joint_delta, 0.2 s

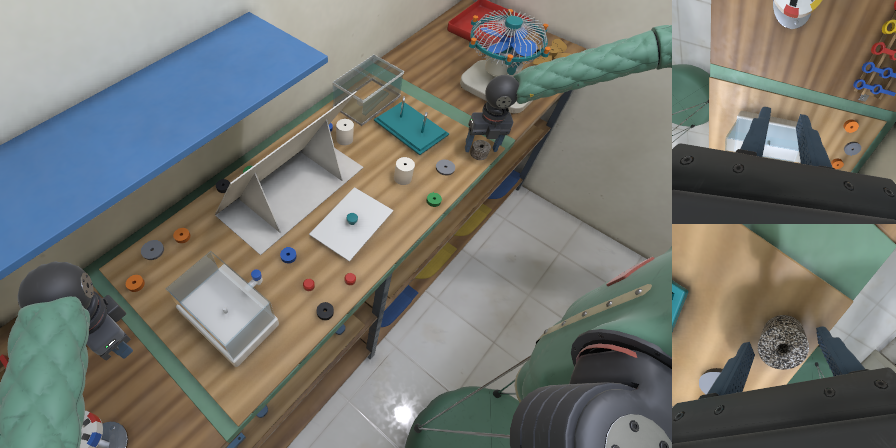R joints 89 71 -118 110 -101 63 -99, 642 -475 38, 0 0 -100, -64 -77 0, 76. L joints 107 81 -113 105 91 -83 -58, 666 610 252, 0 0 -100, 99 15 0, 32. Torso joints 774. Base. Camera 206 489 1021, 43 -37 -82, -65 -76 0

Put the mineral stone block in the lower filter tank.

R493501508500498502500500
